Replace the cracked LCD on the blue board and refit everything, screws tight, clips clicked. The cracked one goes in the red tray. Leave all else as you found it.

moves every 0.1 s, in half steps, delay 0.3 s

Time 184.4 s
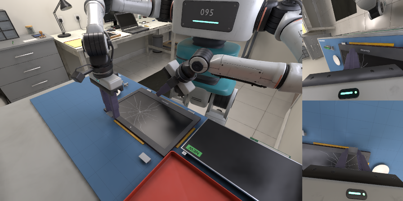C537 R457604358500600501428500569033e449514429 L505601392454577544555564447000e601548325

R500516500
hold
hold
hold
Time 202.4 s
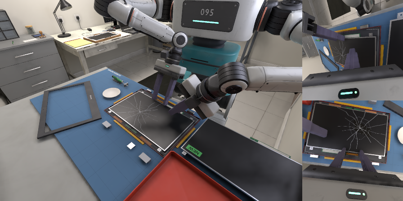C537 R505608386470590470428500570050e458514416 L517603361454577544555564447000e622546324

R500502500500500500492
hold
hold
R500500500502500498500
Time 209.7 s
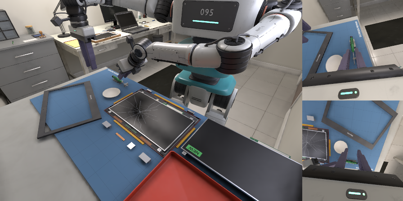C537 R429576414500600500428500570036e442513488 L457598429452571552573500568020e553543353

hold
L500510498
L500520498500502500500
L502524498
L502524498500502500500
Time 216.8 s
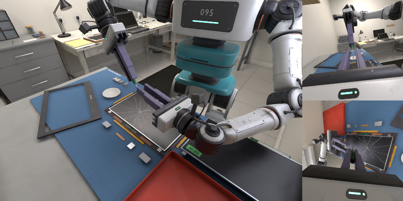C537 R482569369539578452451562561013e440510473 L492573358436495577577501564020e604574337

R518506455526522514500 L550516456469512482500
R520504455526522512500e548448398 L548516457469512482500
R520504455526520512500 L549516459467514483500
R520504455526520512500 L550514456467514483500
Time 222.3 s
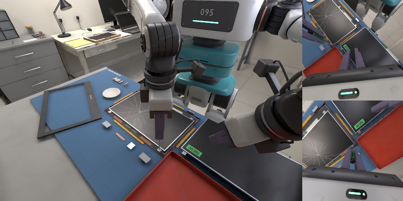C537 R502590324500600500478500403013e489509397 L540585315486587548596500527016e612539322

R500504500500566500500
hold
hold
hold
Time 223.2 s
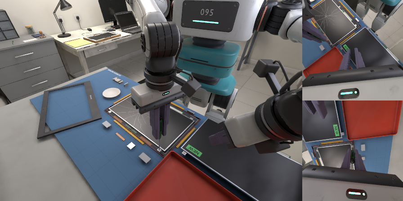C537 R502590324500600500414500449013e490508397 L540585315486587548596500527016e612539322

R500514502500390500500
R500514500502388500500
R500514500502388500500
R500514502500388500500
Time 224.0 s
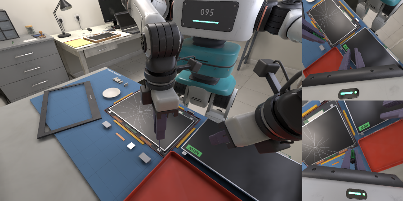C537 R502590324500600499540499408013e487511397 L540585315486587548596500527016e612539322

R498514502500388500500
R498514500502390500500
R498514500502390502500
R498514500500388502500
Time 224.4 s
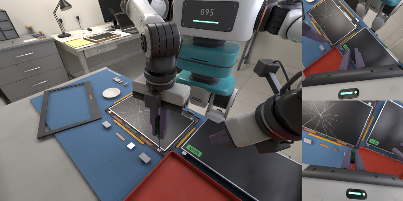C537 R502590324500600499594500467013e485514397 L540585315486587548596500527016e612539322

R498514500500388500500
R498514500502390500500
R498514500502390500500
R498514500500388500500
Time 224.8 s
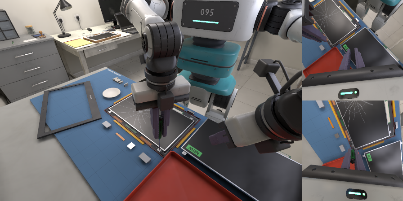C537 R502590324500600500588501547013e485516397 L540585315486587548596500527016e612539322

R498514500500388500500
R498514500500388500500
R498514500502388500500e500508500
R498514500502390500500e502504500
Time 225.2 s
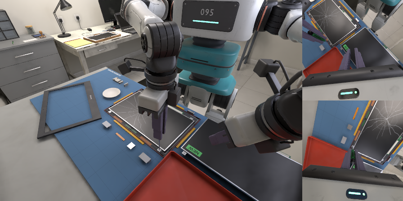C537 R502590324500600500526500596013e484517397 L540585315486587548596500527016e612539322

R500514500500390500500
R500514500500388500500
R500514500500388500500
R500514500500388500500
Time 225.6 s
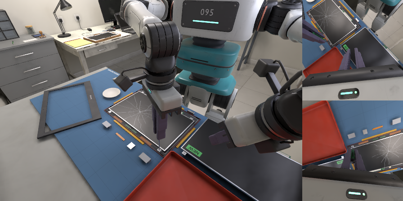C537 R502590324500600500448500585013e484518397 L540585315486587548596500527016e612539322

R500516500500396500500
R500516500502434500500
hold
hold
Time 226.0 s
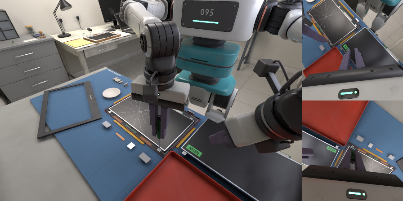C537 R502590324500600500402500520013e483519397 L540585315486587548596500527016e612539322

R500516500500498500500
hold
hold
R500502500
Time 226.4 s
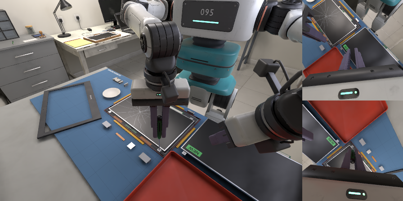C537 R502590324500600500400500501013e484519397 L540585315486587548596500527016e612539322

R500492500500506500500
R498490500500544500500
R500492500500586500500
R500498500500604500500
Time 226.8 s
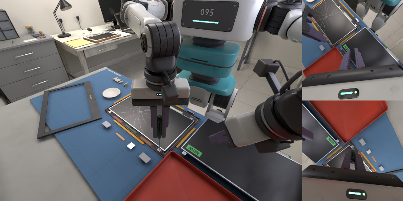C537 R502590324500600500400500501013e484519397 L540585315486587548596500527016e612539322

R500500498500608500500
R500500500500610500500
R500500500500610500500
R500500500500608500500
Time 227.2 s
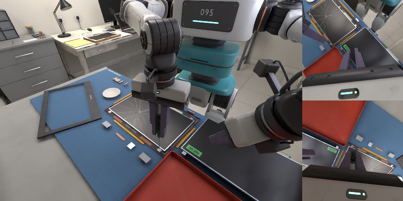C537 R502589324500600500420500560013e484518397 L540585315486587548596500527016e612539322

R500500500500608500500e504486501
R500500500500610500500
R500500500498610500500
R500500500498608500500
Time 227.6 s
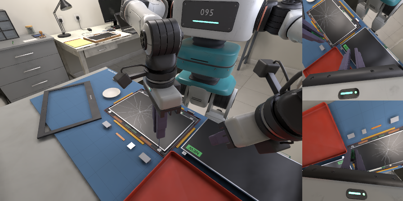C537 R502589324500600500489500599013e485516397 L540585315486587548596500527016e612539322

R500500500500608500500
R500500500500610500500
R500500500500610500500
R500500500500608500500
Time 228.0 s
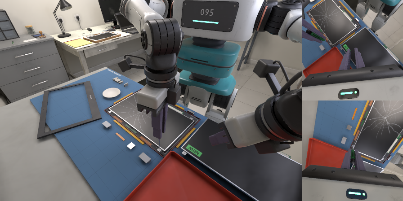C537 R502589324500600500566500575013e485515397 L540585315486587548596500527016e612539322

R500500500500608500500
R500500500500608500500
R500500500500610500500
R500500500500610500500
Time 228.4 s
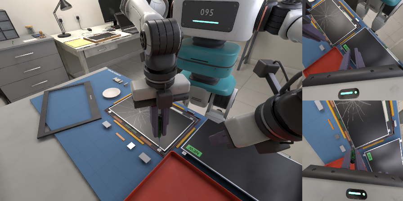C537 R502589324500600500600500503013e486513397 L540585315486587548596500527016e612539322

R502500500500608500500
R500500500500608502500e508488501
R500500500500610502500
R500498500500610500500
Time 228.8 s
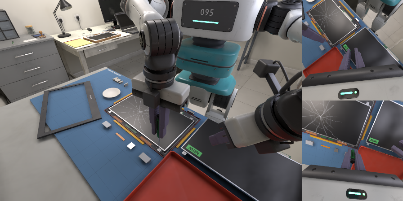C537 R502589324500600500570500429013e487512397 L540585315486587548596500527016e612539322

R500500500500608500500
R500500500500608500500
R500500500500610500500
R500500500500610500500e510486501
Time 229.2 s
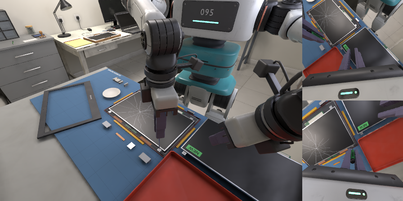C537 R502589324500600500496500400013e488510397 L540585315486587548596500527016e612539322

R500500500500600500500
R500500500500562500500
R500500500500522500500
R500500500500504500500
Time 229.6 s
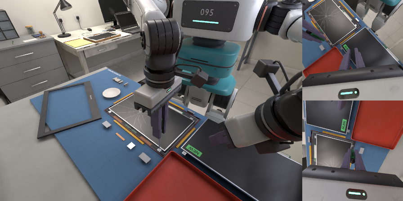C537 R502589324500600500424500435013e490507397 L540585315486587548596500527016e612539322

hold
hold
R500508502
R500514502500492500500
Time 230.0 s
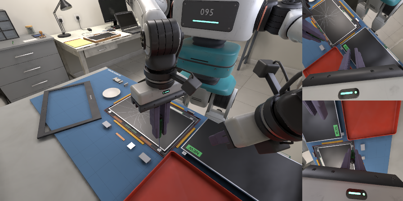C537 R502589324500600500413500450013e490507397 L540585315486587548596500527016e612539322

R498512500500454500500
R498506500500414500500
R500506500500394500500
R500506500500390500500
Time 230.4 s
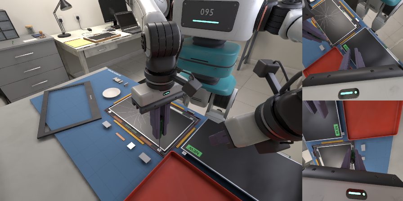C537 R502590324500600500421500438013e489508397 L540585315486587548596500527016e612539322

R500506500500390500500
R500506500500388500500
R500506500500388500500
R500506500500390500500
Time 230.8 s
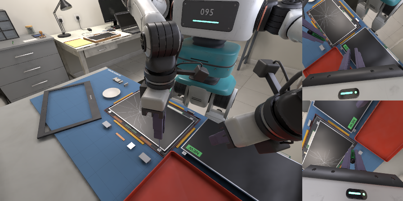C537 R502590324500600500490500401013e488510397 L540585315486587548596500527016e612539322

R500506500500390500500
R500508500500390500500
R500508500502388500500
R500508500502388500500
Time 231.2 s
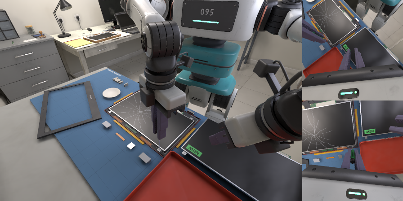C537 R502590324499600500566500425013e486512397 L540585315486587548596500527016e612539322

R500508500500390500500
R500508502500390500500e496506499
R500508502502390500500e500504500
R500508502502388500500
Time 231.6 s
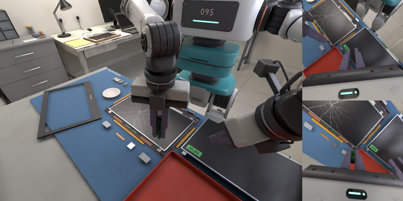C537 R502590324499600499600501507013e485514397 L540585315486587548596500527016e612539322

R500508502502388500500
R498508502502390500500
R498508502502390500500
R498508502502390500500
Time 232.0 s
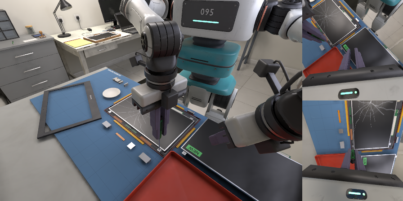C537 R502590324500600499570501572013e485515397 L540585315486587548596500527016e612539322

R498508502502388500500
R498508502500388502500
R498508502500390502500
R498508500502390502500
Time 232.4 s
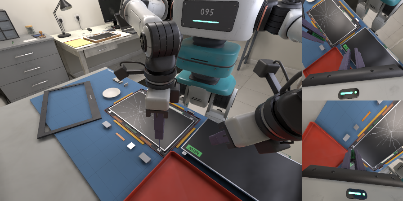C537 R502590324500600500495500600013e484517397 L540585315486587548596500527016e612539322

R498508500502390502500
R498508500500390502500
R498508500500390500500
R498506500500396500500
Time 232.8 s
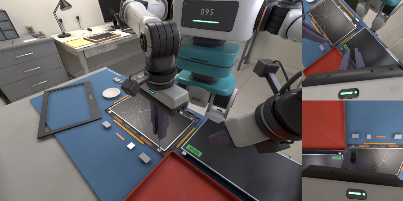C537 R502590324500600500423500564013e484518397 L540585315486587548596500527016e612539322

R498500500500434502500
R500492500500484502500
R500490500500542500500
R500494500500586500500
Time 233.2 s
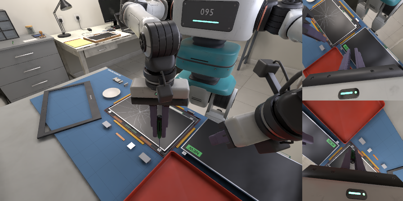C537 R502590324500600500400500501013e483519397 L540585315486587548596500527016e612539322

R500500500500606500500e504490499
R502502500500610500500
R500500500500612500500
R500498500500612500500
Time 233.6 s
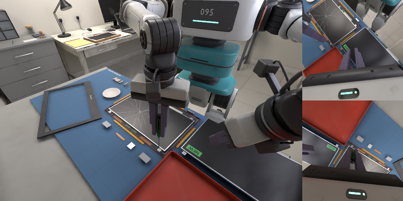C537 R502589324500600500414500551013e484518397 L540585315486587548596500527016e612539322

R500500500500610500500
R500500500500610500500
R500500500500612500500
R500500500498612500500
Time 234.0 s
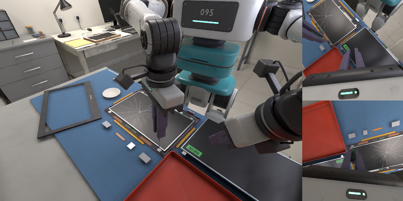C537 R502589324500600500481500598013e485517397 L540585315486587548596500527016e612539322

R500500500498610500500e500486502
R498500500500610500500
R500500500500612500500
R500500500500612500500
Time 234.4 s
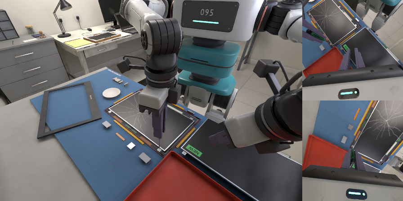C537 R502589324500600500560500580013e485515397 L540585315486587548596500527016e612539322

R500500500500610500500
R500500500500610500500
R500500500500612500500
R500500500500612500500
